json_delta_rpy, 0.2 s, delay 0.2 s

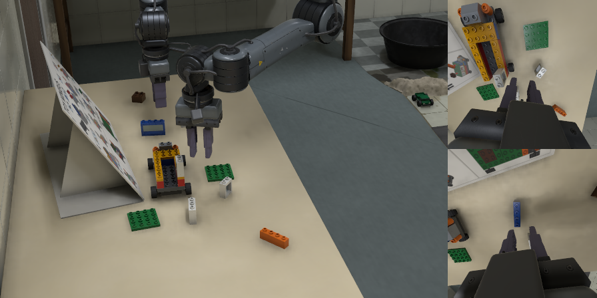R 138 -158 96, 0 -1 -100, -69 -72 0, 29. L 333 112 118, 0 0 -100, -38 92 0, 24. Base. Camera 1465 939 925, -72 -49 -50, -55 84 -3

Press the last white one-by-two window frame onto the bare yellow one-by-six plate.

{"right": {"position": {"x": -22.2, "y": 12.6, "z": -7.2}}, "left": {"position": {"x": -8.5, "y": 16.3, "z": -11.5}, "rotation": {"roll": 0.1, "pitch": -0.1, "yaw": -7.6}, "grip": 0.32}}
